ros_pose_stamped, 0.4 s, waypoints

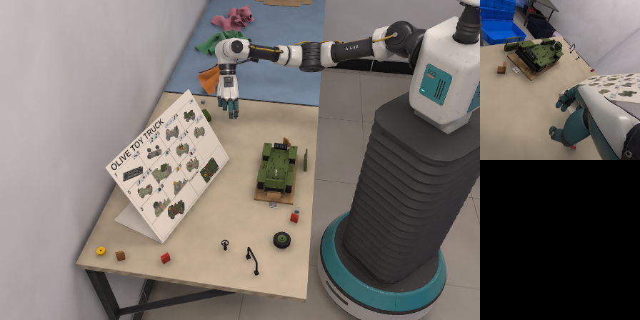R 468 -519 894, 0 0 -100, 52 85 0, 39, tips 15 20 124, 23 74 125, 6 74 125, -10 40 66, -22 39 60. Base. Camera 1155 548 1877, -40 -59 -70, -83 56 -1
pose: {position: {x: 0.4681, y: -0.5195, z: 0.8936}, orientation: {x: -0.271, y: -0.963, z: 0.000, w: 0.001}}
gripper: {position: 0.0394}
thumb: {thumb_x: 0.0151, thumb_y: 0.0195, thumb_z: 0.1239}
index: {index_x: 0.0233, index_y: 0.0739, index_z: 0.1250}
middle: {middle_x: 0.0062, middle_y: 0.0739, middle_z: 0.1249}
ring: {ring_x: -0.0097, ring_y: 0.0400, ring_z: 0.0662}
little: {little_x: -0.0215, little_y: 0.0389, little_z: 0.0601}
base: {forward: 0.0000, left: 0.0000, turn_left: 0.000}

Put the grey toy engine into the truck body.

pose: {position: {x: 0.4684, y: -0.5191, z: 0.8938}, orientation: {x: -0.271, y: -0.963, z: 0.001, w: 0.000}}
gripper: {position: 0.0391}
middle: {middle_x: 0.0062, middle_y: 0.0740, middle_z: 0.1249}
ring: {ring_x: -0.0105, ring_y: 0.0400, ring_z: 0.0657}
little: {little_x: -0.0210, little_y: 0.0393, little_z: 0.0598}
base: {forward: 0.0725, left: -0.0579, turn_left: 0.007}
